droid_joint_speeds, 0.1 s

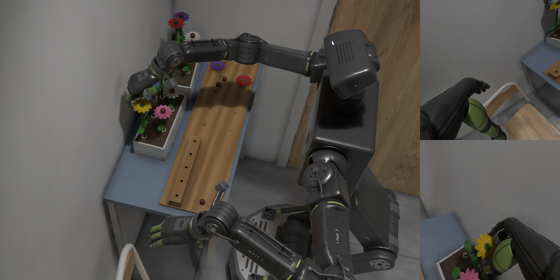R joints 81 13 -61 64 59 -73 17, 647 -18 1009, 1 1 -100, 88 47 1, 39, tips 15 9 124, 15 81 126, 6 45 65, -10 42 57, -22 42 52. L joints 54 104 -38 116 93 -66 19, 382 448 1071, 0 0 -100, -100 0 0, 96, tips 15 12 123, 21 -106 124, 4 -106 125, -13 -107 122, -28 -104 102. Torso joints 396. Base. Camera 221 992 2254, 11 -60 -80, -97 -25 5

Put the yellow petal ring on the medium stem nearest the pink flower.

[0.00, -0.01, 0.00, -0.02, 0.00, 0.00, -0.01, 0.75, 0.000, 0.000, 0.000, 0.000, 0.000, 0.000, 0.000, 0.000, 0.000, 0.000, 0.000, 0.000, 0.000, 0.000, 0.000, 0.00, 0.00, 0.00, 0.00, 0.00, 0.00, 0.00, 0.00, 0.000, 0.000, 0.000, 0.000, 0.000, 0.000, 0.000, 0.000, 0.000, 0.000, 0.000, 0.000, 0.000, 0.000, 0.000, 0.000, 0.000, 0.000, 0.00]
